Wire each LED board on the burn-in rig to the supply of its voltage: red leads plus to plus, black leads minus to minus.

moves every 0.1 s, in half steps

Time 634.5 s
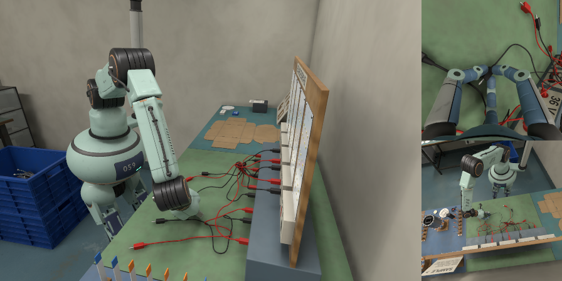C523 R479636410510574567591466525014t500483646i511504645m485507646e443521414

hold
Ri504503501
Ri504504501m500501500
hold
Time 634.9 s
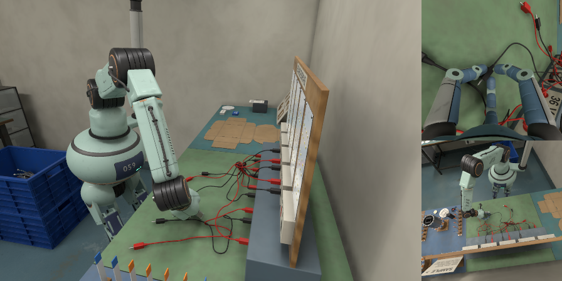C523 R479636410510574567591466525019t500482646i514507646m484508646e443521414

hold
R501492498t500499501m499501501
R500480494
R499462491m499501500
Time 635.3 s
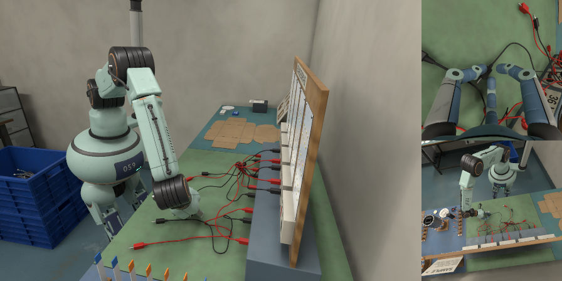C523 R479634410510574567591466525021t500481647i516509646m484509647e443520414

R498440489i500501501
R497444490
R498472495
hold
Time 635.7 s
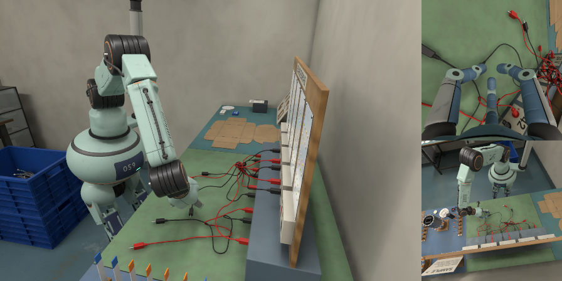C523 R479624408510574566591466525022t500481647i516510647m483509646e441513416

hold
R502496501495514507500
R504494501491528514500
R503494503491534514500
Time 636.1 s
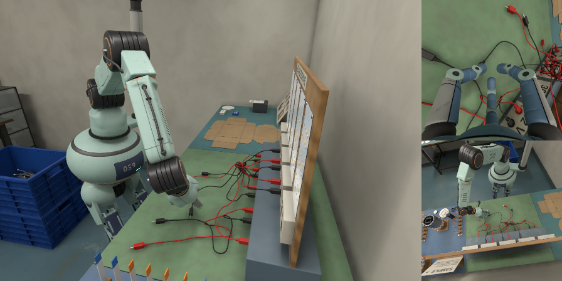C523 R479623408513577563594471516022t500481647i516510647m483509646e440510417

R505494504491534514500
R506494502491534514500
R506492502491532514500
R506492502489532513500
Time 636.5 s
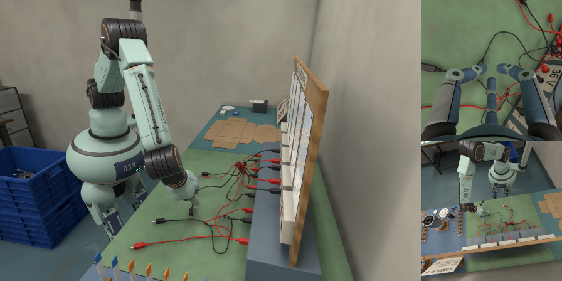C523 R481622408520582553598481493022t500481647i516510647m483509646e438503421

R507492503489534511500
R507492505492534510500
R505490504492534510500
R507490503490534509500
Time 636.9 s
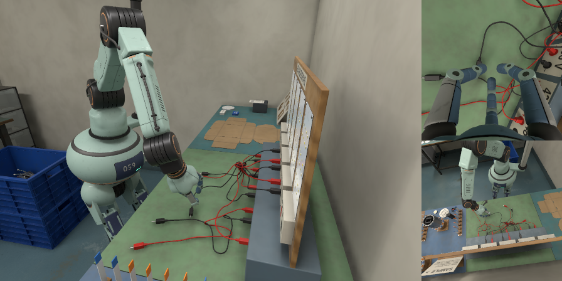C523 R482621409525587543595487472022t500481647i516510647m483509646e437496427

R507492503490532509500
R507492505493532508500
R507490505493532508500
R506490507492532505500
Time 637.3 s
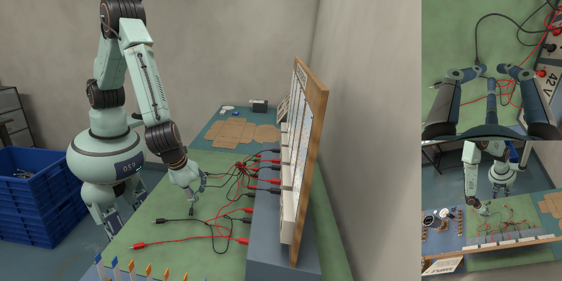C523 R484618409528592529584491447022t500481647i516510647m483509646e436490432

R506490507492532505500
R508490507492532505500
R507492509492532504500
R507494509492532504500
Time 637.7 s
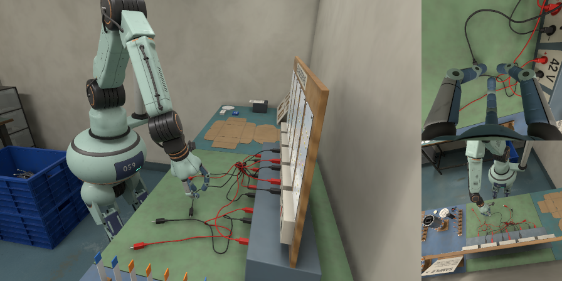C523 R485617410530594517571490431022t500481647i516510647m483509646e435485438

R507494511494532504500
R504496512495532502500
R501498513493532502500
R500502513495530502500
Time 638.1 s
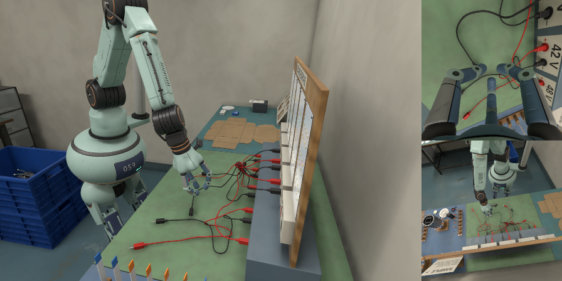C523 R486616412531595503550487414022t500481647i516510647m483509646e435481443

R501504515495530502500
R499506515495530502500
R497506514495530502500
R496508511493530502500
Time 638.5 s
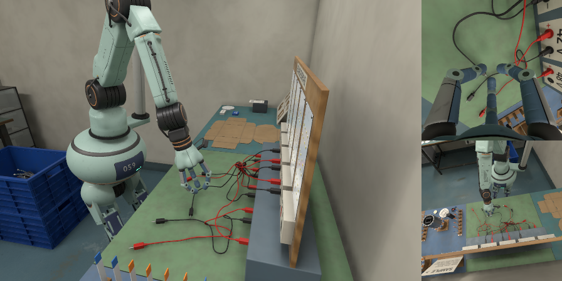C523 R486617415529595494532485406022t500481647i516510647m483509646e437480447

R496510509494530500500
R496510509494530500500
R495510509494530500500
R494510511494530500500
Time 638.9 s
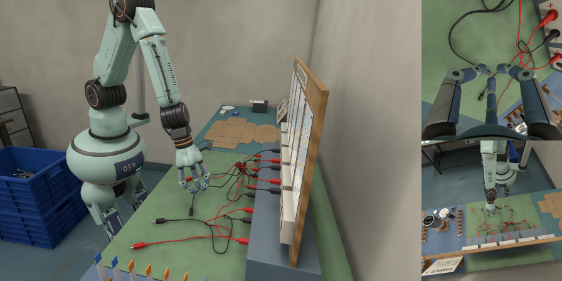C523 R485619417526595482507479402022t500481647i516510647m483509646e439480450

R494510511492528499500
R495510509491528496500
R495510509491528496500
R495510507493526497500
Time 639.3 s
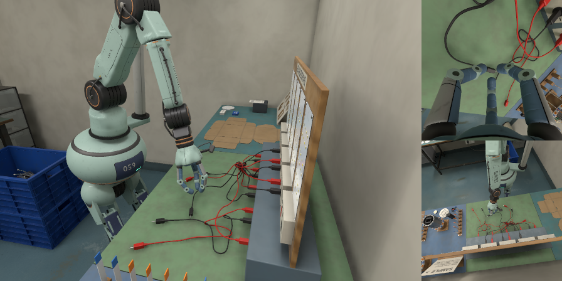C523 R483621419522593471485473405022t500481647i516510647m483509646e442481453

R495510507491526496500
R495510509489528496500
R495510509489526496500
R495512507489524494500
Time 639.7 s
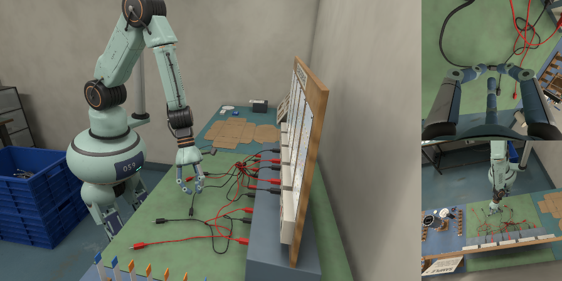C523 R482623420518590460466467412022t500481647i516510647m483509646e447483455

R495510507489524494500
R493510506489524494500
R495510507488524493500
R495510507486522492500
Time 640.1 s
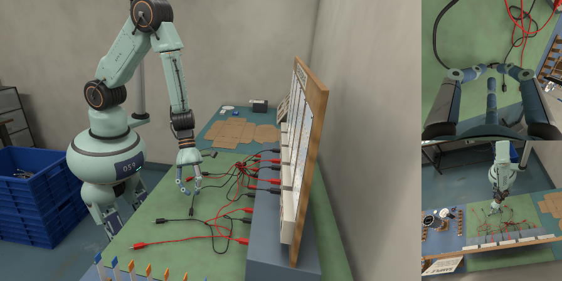C523 R481625421515585450449463423022t500481647i516510647m483509646e452487458

R495510507486522492500
R495508507486522491500
R496508505486520491500
R494510504485520490500
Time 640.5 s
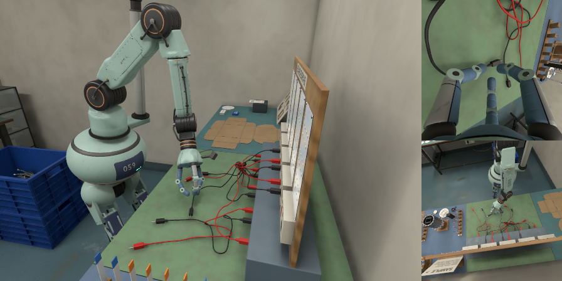C523 R480627422511578439434460436022t500481647i516510647m483509646e458491461

R495508507483520489500
R495508507483518489500
R496508505483516489500
R497508503483516487500
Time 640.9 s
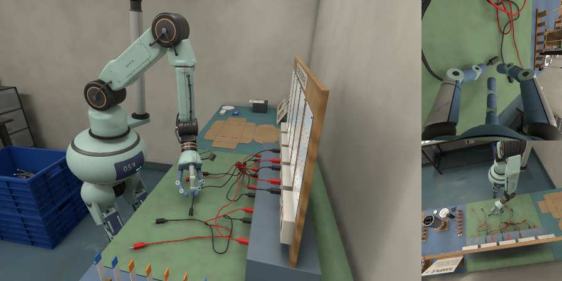C523 R479628423508569428423459451022t500481647i516510647m483509646e465498465

R497506503483514487500
R499504504488508491500
hold
R500500500500502500500
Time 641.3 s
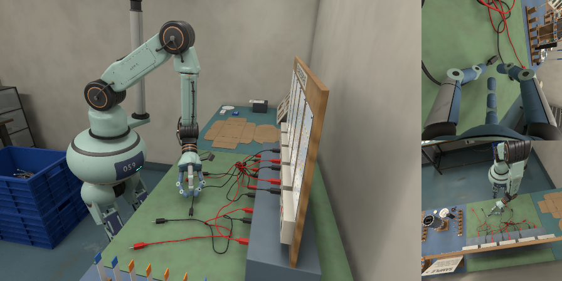C523 R478629423508563422417460460022t500481647i516510647m483509646e468502468

hold
hold
hold
hold
R498500499
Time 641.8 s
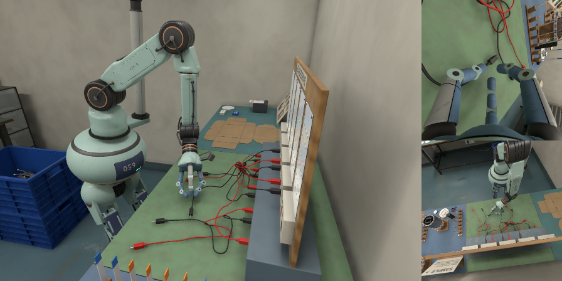C523 R478629423507563422417460461022t500481647i516510647m483509646e468502468

hold
hold
R499502502
hold
R500500500
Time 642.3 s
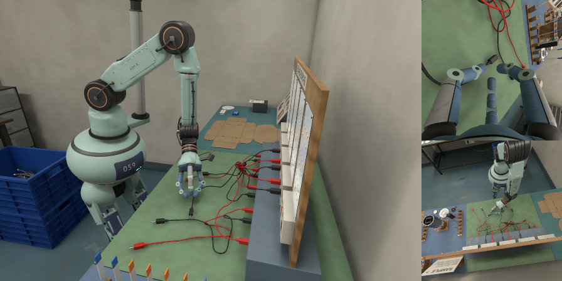C523 R478629423507563422417460460022t500481647i516510647m483509646e468502468

R501500485
R502504460500498500500
R504514450
R505524459
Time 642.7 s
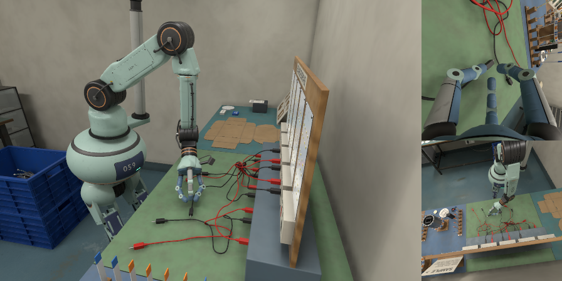C523 R478630416507563423418460460022t500481647i516510647m483509646e468504462

R503526475
R503522482
R502516484
R500510487
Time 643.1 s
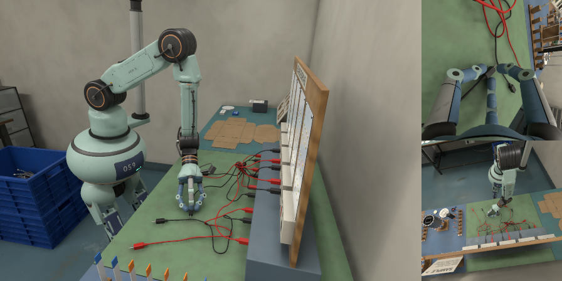C523 R479635412507563423418460460022t500481647i516510647m483509646e469509458

R501506492t500506499i495497499m504498500
R501506498t500505500i495497500
R500506500t500505500
R500506500t500499500i496497500m499500500
